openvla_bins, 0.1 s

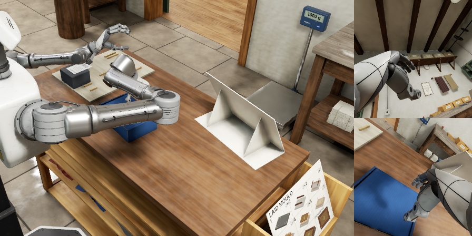R -184 -80 1748, -18 83 53, 77 -22 60, 87, tips 10 -1 134, 25 102 135, 7 103 135, -11 104 132. L -240 -371 1807, 99 9 14, -16 83 53, 64, tips 12 -11 134, 25 -91 135, 6 -91 136, -11 -91 132. Base. Camera 1189, 5 -78 -63

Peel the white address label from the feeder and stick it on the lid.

128 128 128 128 128 128 215 128 128 128 128 128 128 128 128 128 128 128 128 125 114 139 128 114 105 157 128 128 128 128 128 128 128 128 128 128 128 128 128 128 128
